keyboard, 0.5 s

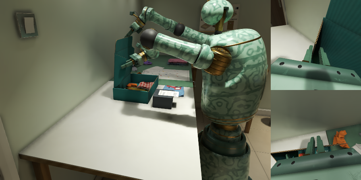R -61 120 1313, -68 71 18, 24 -2 97, 9. L -80 271 1089, -89 34 -30, -33 -4 94, 22. Base. Camera 1266, 0 37 93, 100 0 0

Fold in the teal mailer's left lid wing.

L> d3 s10 k1 e12 z28
